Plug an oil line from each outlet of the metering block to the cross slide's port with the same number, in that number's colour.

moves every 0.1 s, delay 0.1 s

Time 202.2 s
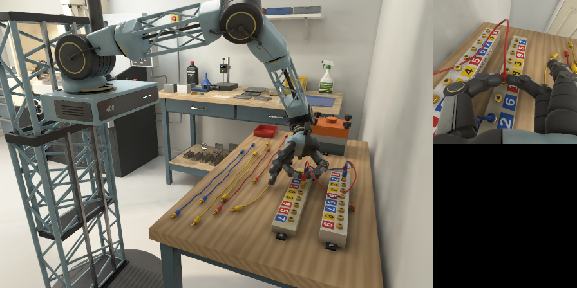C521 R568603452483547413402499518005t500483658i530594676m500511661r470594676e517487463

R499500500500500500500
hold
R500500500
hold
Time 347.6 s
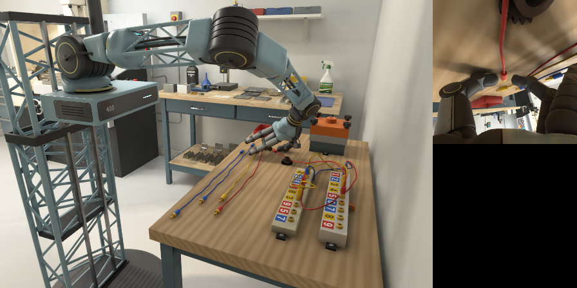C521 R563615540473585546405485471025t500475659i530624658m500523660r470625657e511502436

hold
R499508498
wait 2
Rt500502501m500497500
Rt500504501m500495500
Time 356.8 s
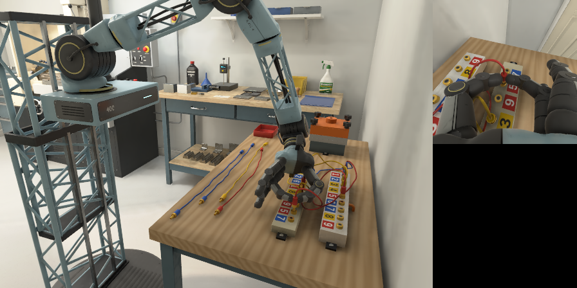C521 R553603417483546413402499518005t500483659i530594677m500511662r470593677e510471459

R500501501
hold
Rt500511494i500501499m500481488r500501499
Rt500513493m500479486
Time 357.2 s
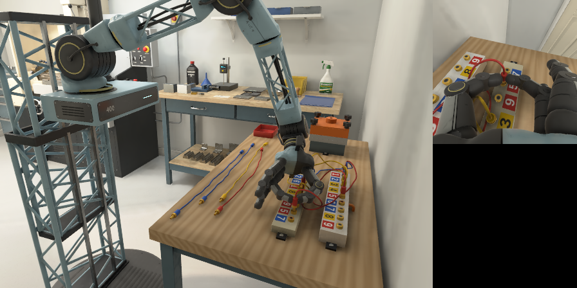C521 R553603417483546413402499518005t500483659i530594677m500511662r470593677e511471459

R500501500t500515491m500475483
R500505500t500517489m500472480
R500509500t500519488m500470478
R500508500t500520487m500469476
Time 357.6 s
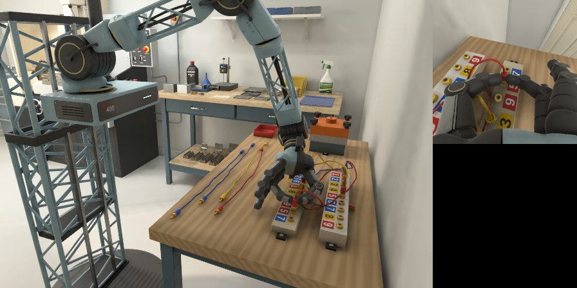C521 R553605417483546413402499518005t500483659i530594676m500511662r470594676e511472459

hold
hold
hold
hold
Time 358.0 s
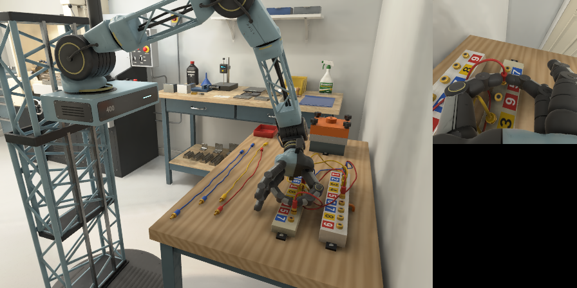C521 R553605417483546413402499518005t500483659i530594676m500511662r470594676e511473459

R499502500t500519487r500501500
R500501500t500514491i500508497m500477483r500508496
Rt500503497i500517491m500495493r500520489
R500499500t500495500i500522487m500507498r500523486
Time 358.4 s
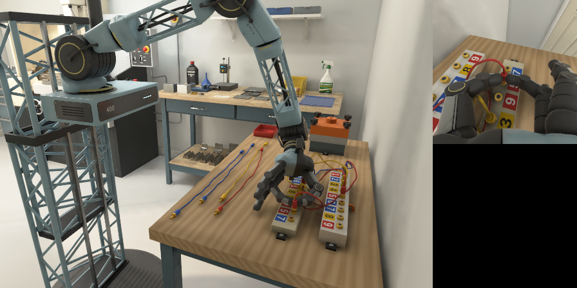C521 R553605417483546413402499518005t500483659i530602673m500511662r470602673e511473459

R499492498t500494500i500520486m500510498r500520487
R499484496t500493500i500515489m500511500r500513490
R498483494t500496499i500509492m500506500r500508494
R498489494t500499499m500501500
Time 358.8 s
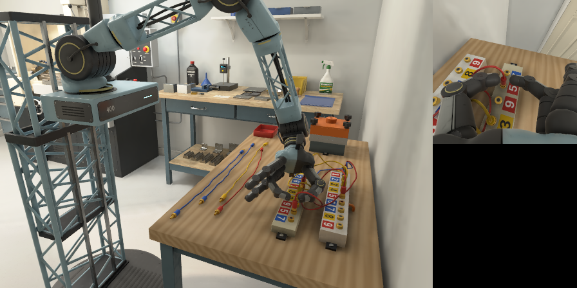C521 R552600416484546413402499518021t500477658i530623658m500521660r470623659e509468458

R500494497
hold
Ri500501500
hold
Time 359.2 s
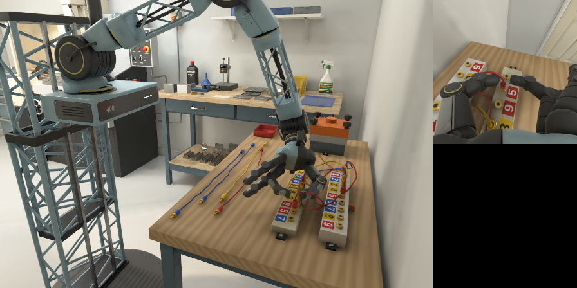C521 R552599415484546413402499518020t500478657i530625656m500520660r470625657e509467458

Rt500502500m500499500
Rt500505500m500495500
hold
Rm500495500
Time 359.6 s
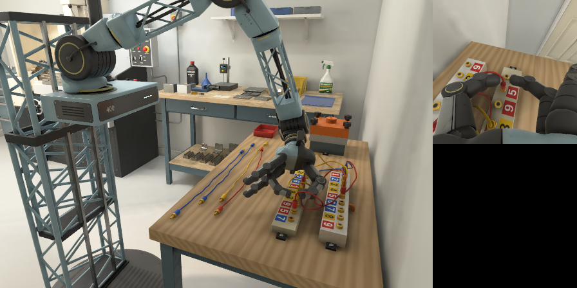C521 R553599415483546413402499518013t500481657i530625657m500517660r470625657e509467458

Rt500503500m500495500
Rt500503500m500495500
Rt500503500m500495500
Rt500504500m500495500
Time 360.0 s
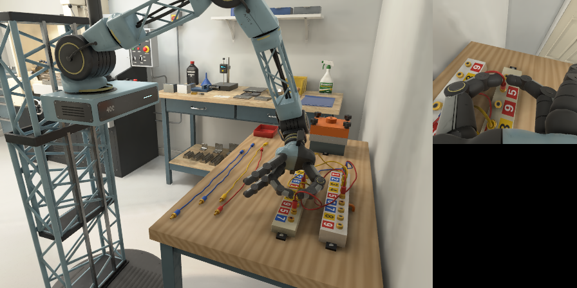C521 R553599415483546413402499518005t500484658i530625657m500511660r470625657e509467458

R499500500t500504500m500495500
Rt500504500m500495500
Rt500505500m500494500
Rt500501499m500494499
Rt500507495i500498502m500489493r500497502
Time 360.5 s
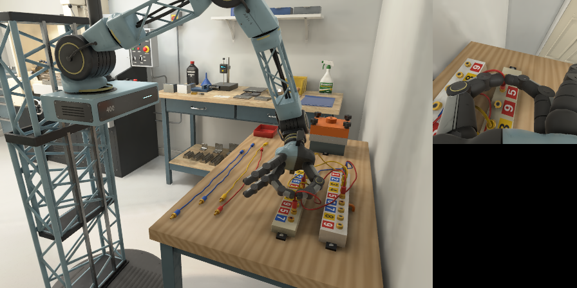C521 R552599415483546413402499518000t500486659i530625657m500508662r470625657e509467458

Rt500514491i500495504m500479485r500494505
R500501500t500520487i500491507m500472478r500493506
R500504500i500492507r500492506
R500507500t500517489i500492506m500474480r500492506
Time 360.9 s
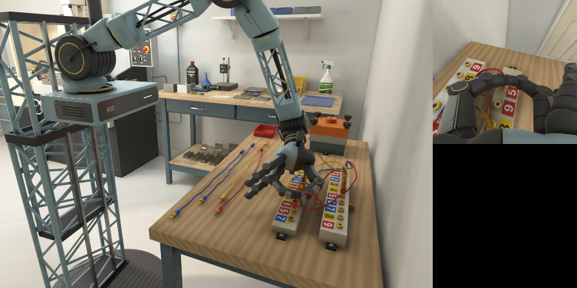C521 R552600415483546413402499518000t500489657i530617663m500505659r470618663e509468458

R500510500i500492506r500492506
R500512500i500492505r500492505
R500513500i500492505r500492505
R501516500i500492505m500474481r500492505
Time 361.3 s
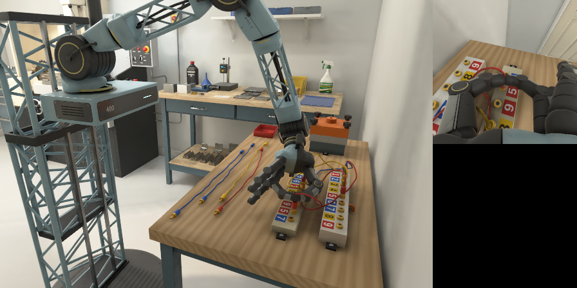C521 R552602415484546413402499518000t500489657i530608670m500506659r470608670e510470458

R501518500i500492505r500492505
R501521500r500492505
Rm500473483r500494503
R500521501500500502500
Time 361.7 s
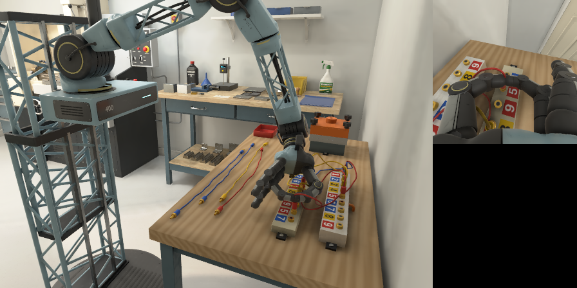C521 R552602415484546413402500518000t500490655i530600674m500507657r470599675e510470458

Rt500515492m500473484
Rr500498501
R500519501t500514492m500474484
R500510501t500508495i500506496m500482490r500506497
R501500502t500496500i500513492m500500499r500516490
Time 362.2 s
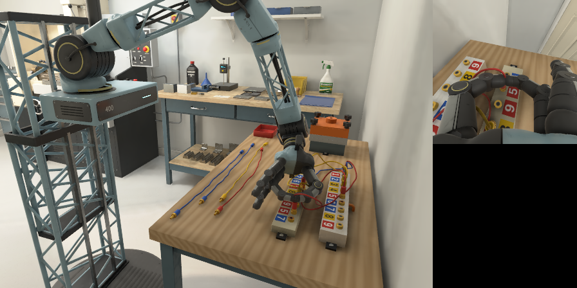C521 R552602415484546413402500518000t500490655i530600675m500507657r470596676e510470458

R501496503t500487503i500522485m500513502r500524484
R502494505t500486504i500519486m500516503r500520486
R502492507t500486503i500511491m500516503r500513490
R502489509t500493501i500505495m500508501r500507494
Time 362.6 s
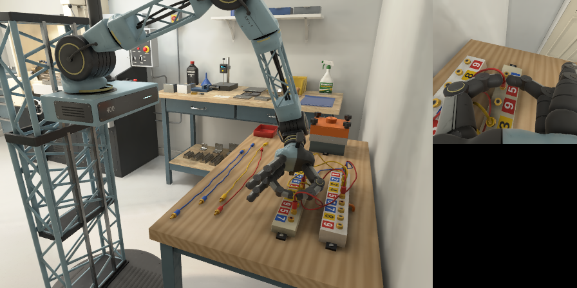C521 R553600416484546413402499518012t500481657i530619662m500516659r470617663e509468459

R501489510t500498500i500505496m500502501
R501491509t500501500m500498500
R501493506m500498500
R501494504
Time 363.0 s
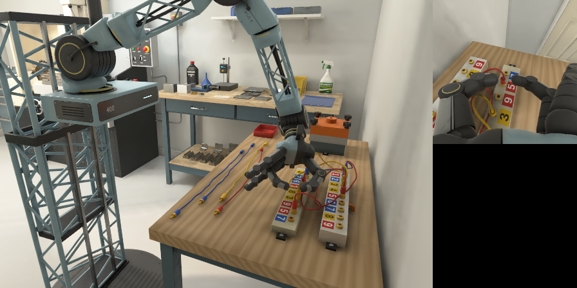C521 R553596420483546413402499518025t500475658i530623658m500523660r470624657e509465461

Rr500501500
R500499501
hold
hold
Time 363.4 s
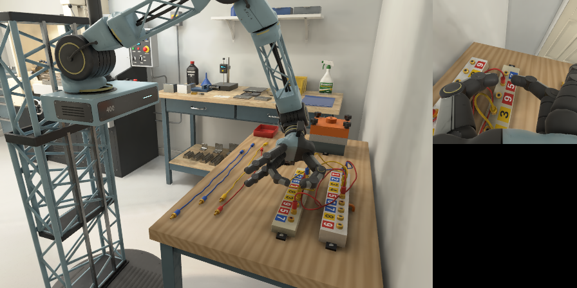C521 R554594422483545413402499518023t500476658i530625657m500522660r470625656e508464462

Rm500501500
hold
R501497503
R501490508
R502483513
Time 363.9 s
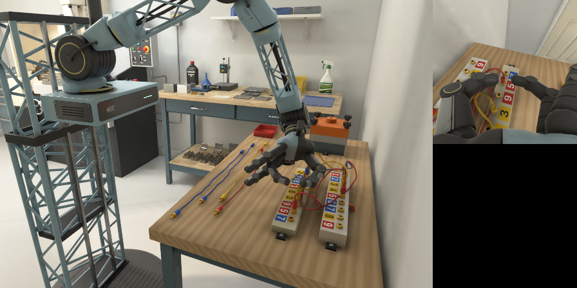C521 R554592423483545412402499518024t500476658i530625656m500523660r470625657e508463462

R502478516
R502474519502500500500
R501472522505500500500
R499476526508500499500
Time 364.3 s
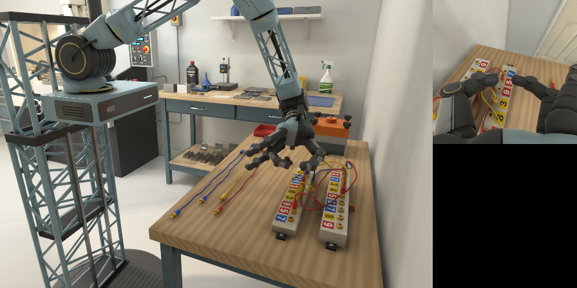C521 R555581432484549414402498518024t500476658i530625656m500523660r470625657e504454465

R498484532509500499500
R497492538510500499500
R496498545513500499500
R495501548516501499500e490487494
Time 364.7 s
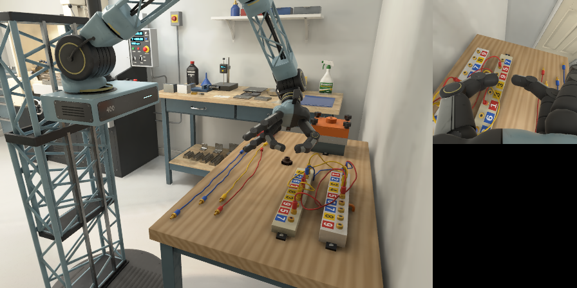C521 R554577446485560421401497517024t500476658i530625656m500523660r470625657e500447466

R494502549518501499500e490488490
R494503548519500499500
R495502546519500499500
R495501544520501499500
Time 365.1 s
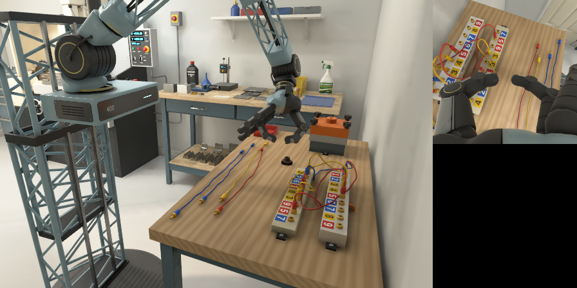C521 R551578467486578439401495516024t500476658i530625656m500523660r470625657e495442464

R495502542520501499500
R495502542520501498500
R495502542520501499500
R495502541520501499500
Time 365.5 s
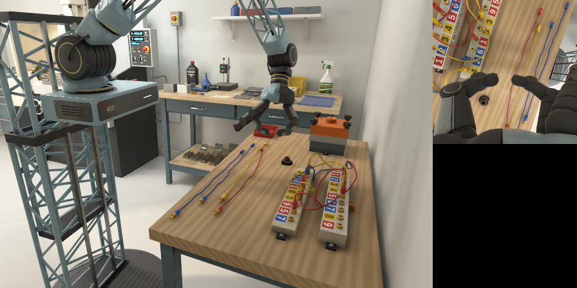C521 R549579489488593466401493515024t500476658i530625656m500523660r470625657e491438457

R495504540520502499500
R495504540520502499500
R496504541520501499500
R496506542520501499500
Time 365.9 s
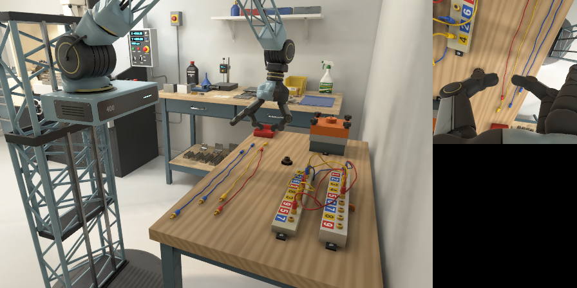C521 R547581507489599493402490514024t500476658i530625656m500523660r470625657e489440449

R495507543520502499500
R495509544520502499500
R494511546520502499500
R495513546519502499500
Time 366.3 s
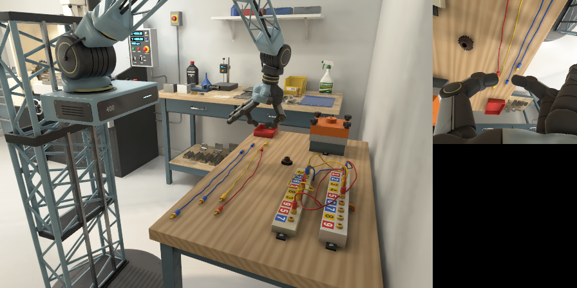C521 R545584525490598517402488514024t500476658i530625656m500523660r470625657e491446443

R495516547519502499500
R494518546517502499500
R495520542515502499500
R496520538512501499500
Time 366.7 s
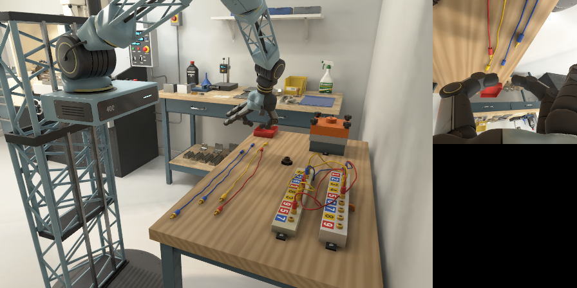C521 R542591547493590543402486513024t500476658i530625656m500523660r470625657e499462437

R496521531510501500500
R497520523507501500500
R499518515504501499500
R499513508502500499500
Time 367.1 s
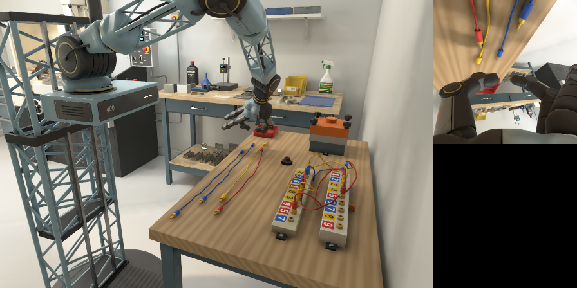C521 R541599558493585551402484512024t500476658i530625656m500523660r470625657e503471438

R499507503501500500500
hold
hold
hold
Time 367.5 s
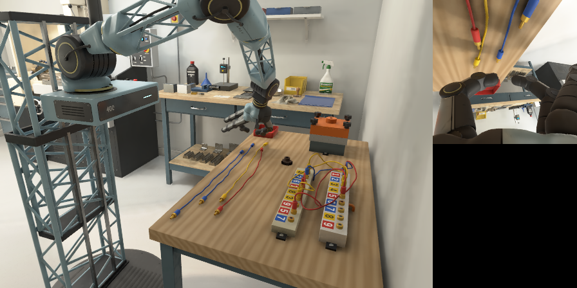C521 R541601559493585553402484512024t500476658i530625656m500523660r470625657e505475439

R500506499
R500512499
R500515499500499499500
R500517499
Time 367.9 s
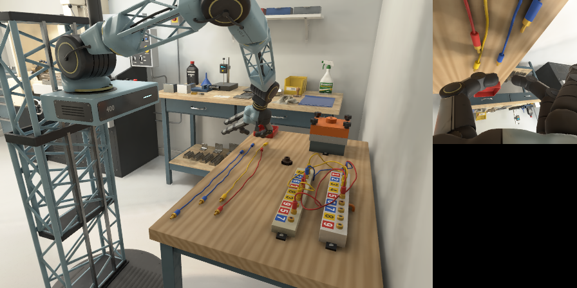C521 R541605559493585553402485512024t500476658i530625656m500523660r470625657e506477439

R500518499500500499500
R500518499500500499500
R500515499
R499514499
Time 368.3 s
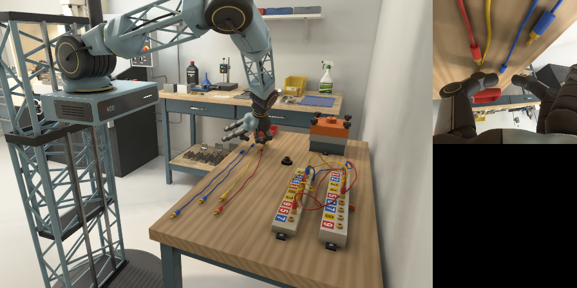C521 R541613558494585553402486511024t500476658i530625656m500523660r470625657e508482440

R500511500
R500509501t500499500
R500507500t500499500
R500507500
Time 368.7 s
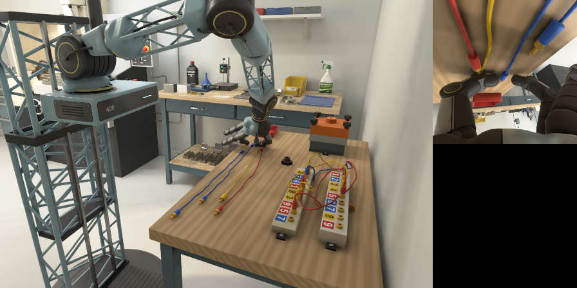C521 R541616559495585553401487512023t500477657i530625656m500523660r470625657e509483441

hold
Rt500497503
Rt500496503
hold
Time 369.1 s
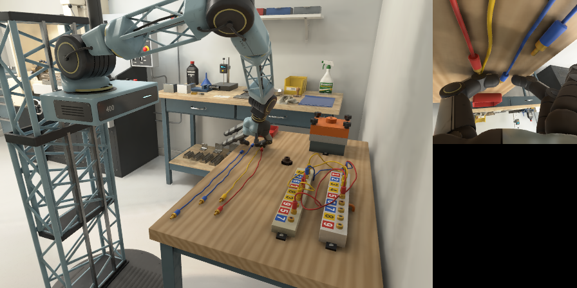C521 R542616559496585552401488512022t500478656i530625656m500523660r470625657e509483442

Rt500495504
hold
R499506500t500494505
hold
Rt500493505
hold
Rt500493505
Rt500500503m500496500
Rt500503502m500495500
Rm500495500
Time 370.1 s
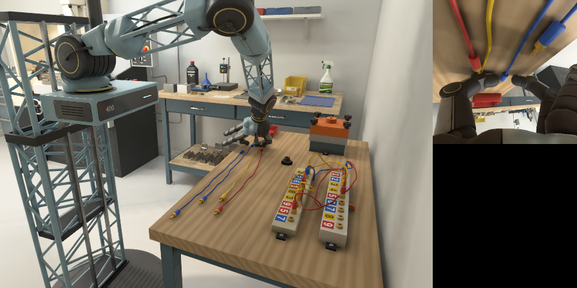C521 R542616558496585552401488511021t500478656i530625656m500521660r470625657e509482442

Rt500503502m500495500
R497506500m500495500
Rt500502502m500495500
Rt500503501m500495500
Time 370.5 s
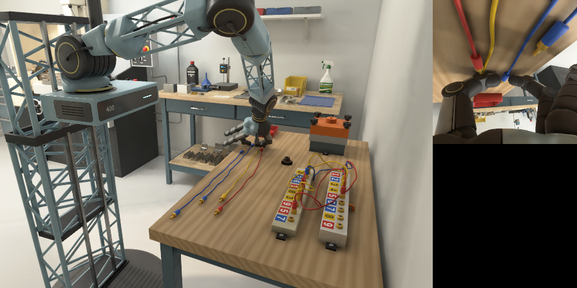C521 R542616558496585552401488511012t500480657i530625656m500515660r470625657e509482442

Rm500498500
Rt500499501
Rt500505498i500496503m500489494r500498502
Rt500511495i500493506m500479487r500494505
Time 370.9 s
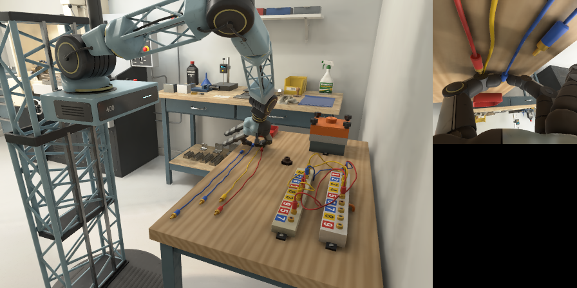C521 R542616558496585552401488511009t500481657i530625656m500513661r470625657e509483442

Rt500517491i500493506m500473481r500491507
Ri500492506r500492507
Rt500517491i500492506r500492506
Rt500518491i500492506m500474482r500492506
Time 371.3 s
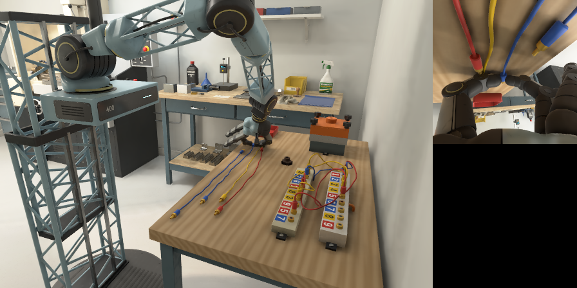C521 R542616558496585552401488511006t500481656i530618663m500510659r470617663e509483442

Ri500492505r500492505
Ri500492505r500492505
Ri500492505r500492505
Rt500518490i500492505m500473481r500492504
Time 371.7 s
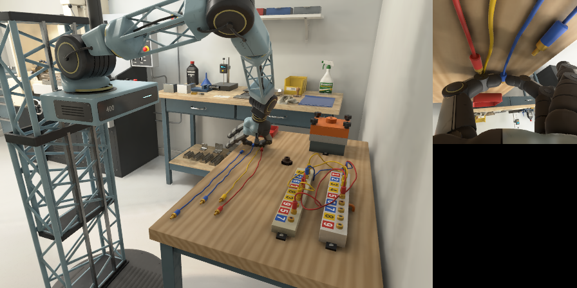C521 R542616558495585552401488511006t500482657i530607670m500511659r470607670e509483442

R497503500i500492504r500494503
R497499500
R498494500i500496502r500495502
R499490500t500519489i500496502m500472480
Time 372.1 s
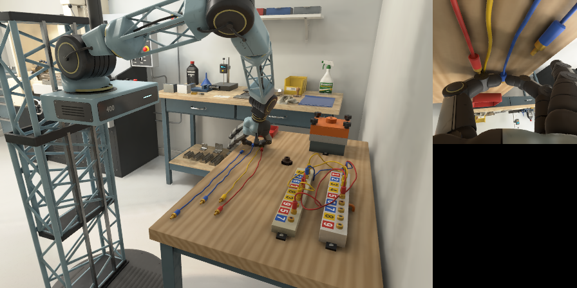C521 R541616558495585552402487511005t500482658i530598675m500510660r470600674e509482441

R500486500t500516491i500495502m500476484r500494502
R500483500t500512494i500494502m500481489r500493503
R500482500t500509495m500485492
R500484500i500499500r500498501
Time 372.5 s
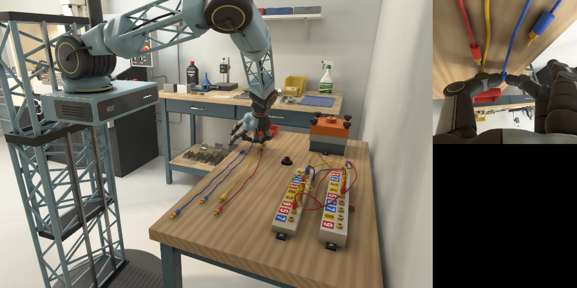C521 R541609558494585552402486512005t500482659i530592677m500510661r470592677e507479439

R500491500i500501500r500501499
hold
Ri500502499r500503499
R500500500
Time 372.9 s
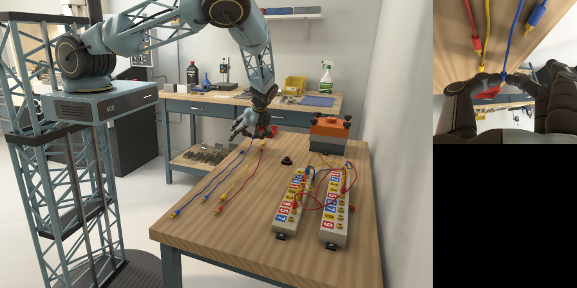C521 R541606558494585552402486512005t500482659i530593677m500510661r470592677e506477439

R500498500
R500490500498499500500
R499482500496498500500
R498474501493497500500t500510494i500501500m500484490
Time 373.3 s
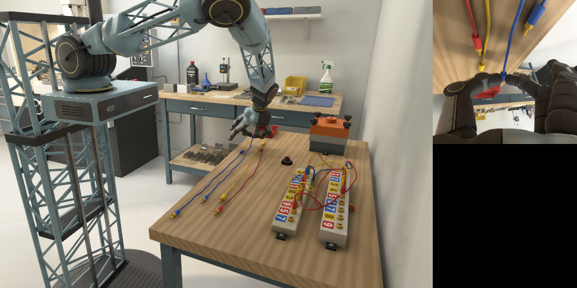C521 R541604558494585552402486511005t500482659i530593676m500510661r470594676e506476439

R498467500491496500500t500509495m500485491e492463520
R497461500489494500500t500510494m500484490e490458525
R495457500487492500500t500512493m500481488e489458528
R494455500485490499500t500514492m500479486e487459530
